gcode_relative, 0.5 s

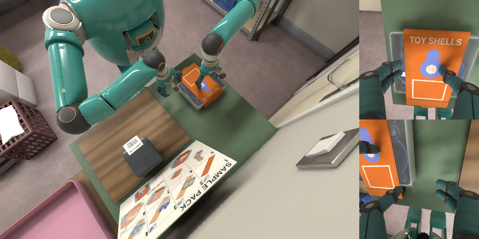R 356 -25 69, 0 24 -97, 0 -97 -24, 69, tips 0 -43 146, 12 43 147, -12 43 146. L 438 119 66, 2 5 -100, 0 -100 -5, 75, tips 0 50 145, 12 -42 147, -12 -43 147. Base. Camera 690 -234 759, -26 18 -95, 65 76 -4

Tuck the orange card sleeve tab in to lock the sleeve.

T1 G91 G1 X-50.8 Y58.8 Z3.3 A-16.0 B-14.3 C1.1 S70.2
T1 M100 (thumb) 0.0 -1.3 -0.5
T2 G91 G1 X-0.6 Y0.4 Z-1.1 A0.2 B0.2 C0.0 S60.4
T2 M100 (thumb) 0.0 -6.2 -0.1
